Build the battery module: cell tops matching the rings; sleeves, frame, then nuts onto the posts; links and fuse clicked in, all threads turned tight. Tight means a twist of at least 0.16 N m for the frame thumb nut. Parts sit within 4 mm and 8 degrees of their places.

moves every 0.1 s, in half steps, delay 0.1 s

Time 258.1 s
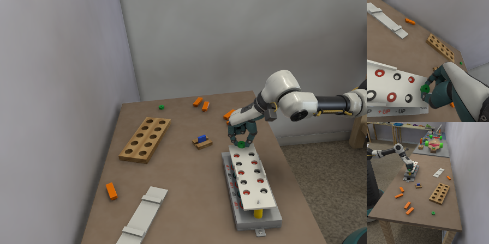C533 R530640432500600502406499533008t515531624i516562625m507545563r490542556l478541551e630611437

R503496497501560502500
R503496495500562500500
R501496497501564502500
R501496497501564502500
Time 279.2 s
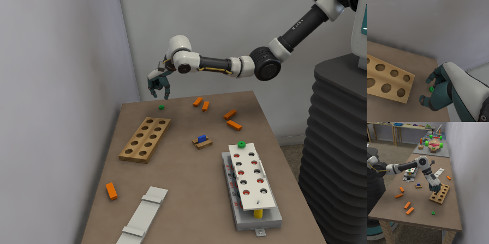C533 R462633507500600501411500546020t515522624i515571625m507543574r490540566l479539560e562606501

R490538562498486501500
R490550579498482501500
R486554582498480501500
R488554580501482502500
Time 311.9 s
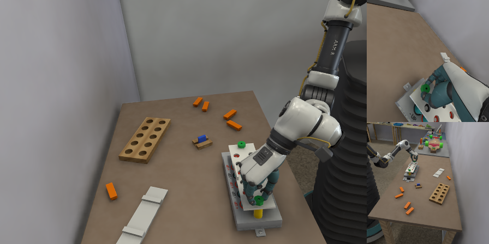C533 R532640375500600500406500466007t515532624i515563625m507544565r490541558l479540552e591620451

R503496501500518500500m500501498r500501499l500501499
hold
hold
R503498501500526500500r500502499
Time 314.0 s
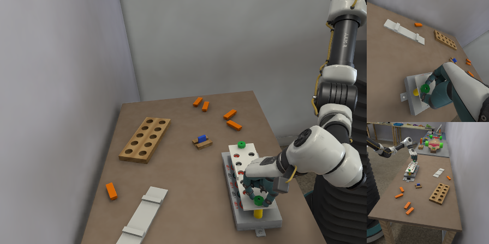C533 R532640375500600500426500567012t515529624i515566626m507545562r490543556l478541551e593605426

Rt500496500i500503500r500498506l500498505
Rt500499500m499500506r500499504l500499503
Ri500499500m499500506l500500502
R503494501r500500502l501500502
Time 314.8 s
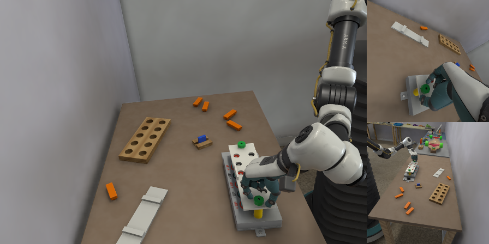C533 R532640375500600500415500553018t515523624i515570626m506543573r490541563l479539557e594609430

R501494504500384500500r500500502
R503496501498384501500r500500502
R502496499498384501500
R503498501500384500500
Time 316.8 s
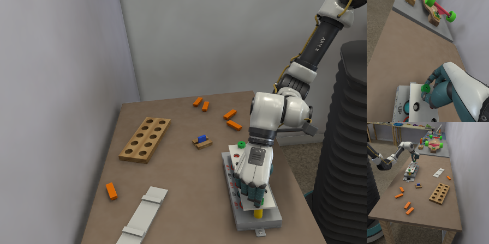C533 R532640375501600500452500412007t514532624i516563625m506544570r490541562l479540556e577618464

R501496502501568502500
R501496502501568502500t508535483m500500497r500501497l500501498
R501496502503568501500
R501496504502568499500m500500497l500501498
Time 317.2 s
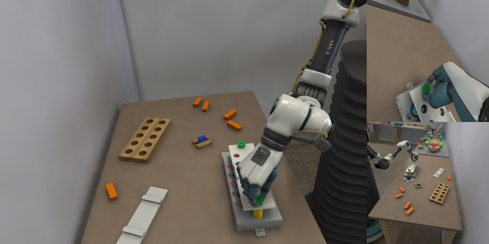C533 R532640375500600499417500444007t512532624i516563625m506544566r490541559l479540553e587621455

R501496504500556500500t510536483r499501498
hold
R501496504501510502500i506466483m500501499l500501499
hold
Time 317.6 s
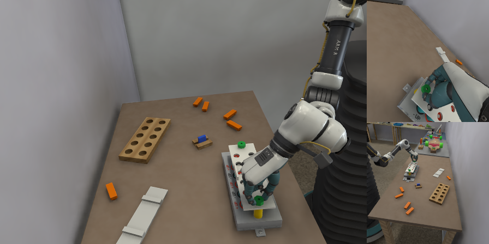C533 R532640375500600499403500476007t511532624i516563625m506544564r490542556l478541551e593619447

hold
Rt509528489i504473489r500501500
Rt503510497i501490497
Rt500499500i501501500r500499500
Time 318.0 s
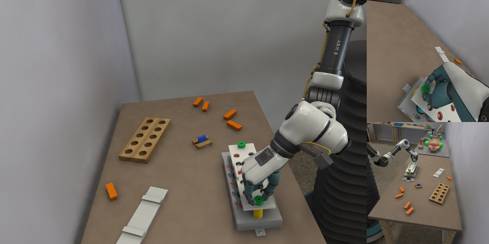C533 R532640375500600499403500477007t511532624i516563625m506545563r490542556l478542551e593619447

Rt500497500i501503500r500499500
Rt500495500i500505500
Rt502492500i499507500m500499505r500499504l500500503
Rt503494500i499506500m500498507l501498505
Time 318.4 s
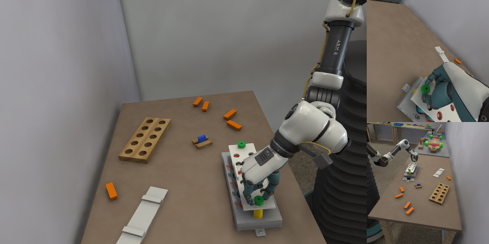C533 R532640375500600500403500477013t511528624i517566625m506545563r490542556l478542551e593619447

Rt503498500i499501500m500498508r500499507l501497505
Rm500500506l501498505
Rm500501504r500500504l500500503
R503494501500494500500t501504500i500496500m500501503r500500503l500500503
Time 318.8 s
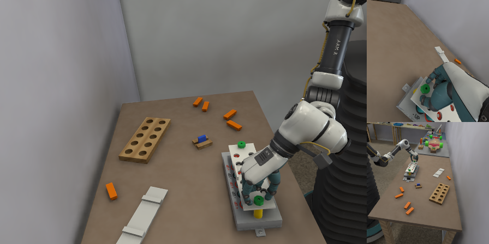C533 R532640375500600500403500477018t514523624i515570625m506543571r490540563l479539556e593619447

R503494501500466500500
R503496501500440500500i499496500
R503498503500448500500t500503500i499496500r500500501
Ri500496500
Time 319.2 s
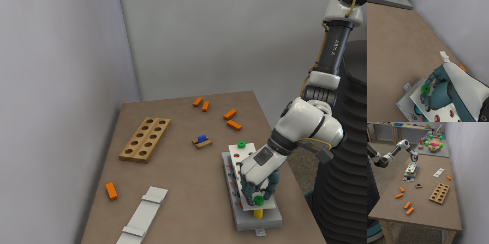C533 R532640375500600500409500458013t515527624i515567625m506544574r490540565l478539559e590620451

Rt500503500i501495500
R502498499500504500500t500503501i500501500
R503498501500522500500i500501500
R503498501500544500500t501506499i501491498
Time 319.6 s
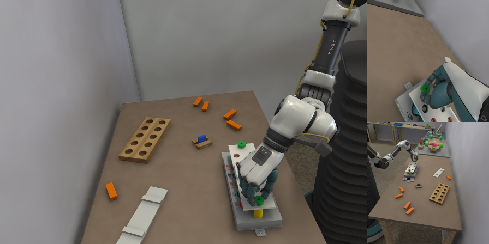C533 R532640375500600500414500449010t515529624i515565626m506544574r490540566l478539559e589621454

R503498501500556500500t502520493i504476492m500500497r500500497l500500498
R502498499500560500500t504532485i506465484l501500497
R503496501501560502500t506536483i507463481m500500497r500500497
R504496501501560502500t508537482i506463480m500500497r500500497l501501497
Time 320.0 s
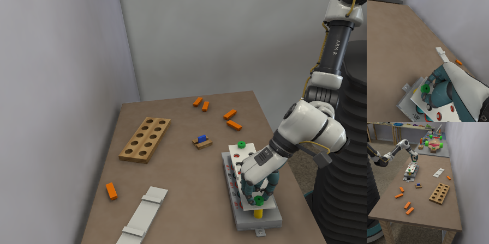C533 R532640375500600500402500480007t512531624i517563625m506544572r490540564l478539558e593619446

R503496503500560500500t512536483m500500497r500500497
R504496505500560500500m500500497l500500498
R504496507502560499500t517536483m500500497r500500497l500500498
R506496504502562499500
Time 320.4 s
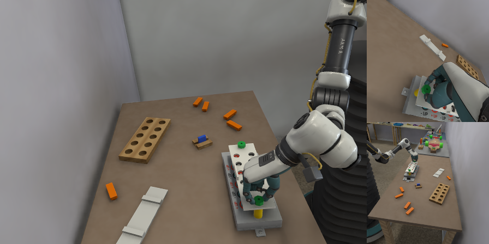C533 R532640375500600499402500520006t506532623i517562625m507544569r490540561l479540555e595615438

R506496504502562499500t518536482m500500497r500501497l500501498
R506496504502558499500
R506496506501538497500t520536482m500500497l500501498
R506496506499518498500
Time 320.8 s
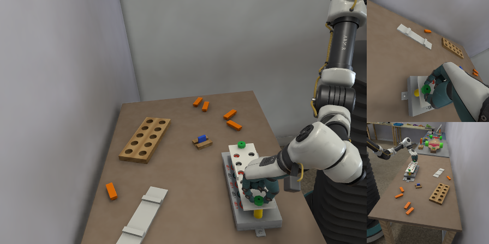C533 R531640375499600500418499557006t506532623i518562625m507544565r490541558l478541552e594608429

Rt521536482i505464481m500501498r500501499l500501499
hold
hold
Rt509520494i502481493
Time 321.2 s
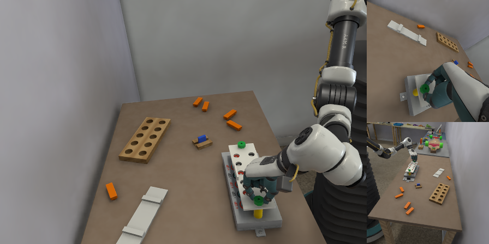C533 R532640376499600500422500563006t510532623i516562625m507545563r490541557l478542551e593607428

Rt497500500i501500500m500499501r500499500
R501494497t497497500i501502500
Rt499496500i501504500
R502496499t502491500i500506500m500500503r500499502l500499502
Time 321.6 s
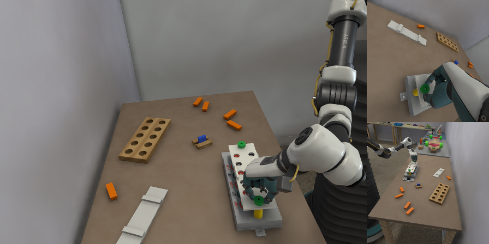C533 R532640375500600500422500563009t508531624i517565626m507544563r490541557l478542551e593606427

Rt505492501i499507500m500500506r500499503l500499503
Rt505496501i498505500m500500506r499501505l501498505
Rt504500501i498500500m500500506r500500506l500499503
Rt503501500i499498500m500500505l501498503
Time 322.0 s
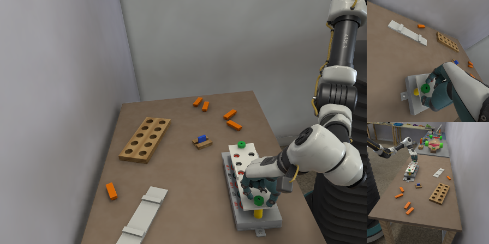C533 R532640375500600500422500563020t512523624i516572626m507544569r490540560l478541554e593606427

Rm500500502r500500504l501499503
R503494501500478500500m500500502r500500502
R503494501500440500500r500500502l500500502
R503496503500408500500
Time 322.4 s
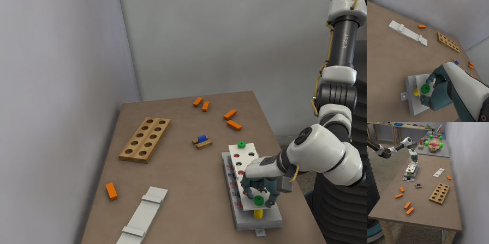C533 R532640375500600499420500560018t515524624i515570626m507544573r490540565l479539558e593607428

R501498504500394500500l500500501
R501496504501392502500
R503496501501392502500
R503496501498392501500t500505500i500494500
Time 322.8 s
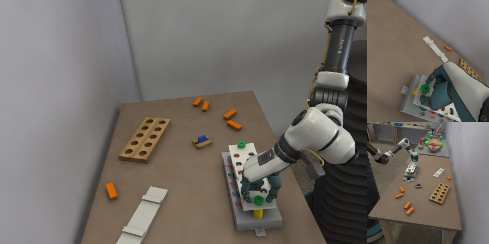C533 R532640375500600500400500498018t515524624i515570626m507544573r490540566l479539559e594617442

R502496499498394501500
R503496501500416500500i500494500
R504498501500454500500t500504500i500493500
Rt500504500i500498499
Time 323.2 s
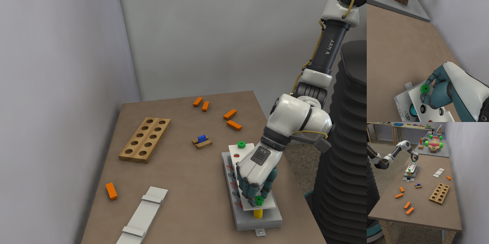C533 R532640375499600500424500435011t515528624i515565626m507544574r490540566l479539559e585620457

Rt500504500
R504500501499512498500t502512496i503483494m500500499r500500499l500500499
R503498501500532500500t504526490i506469488m500500497r500500497l500500498
R502498499500550500500t505536483i508459480l501500497
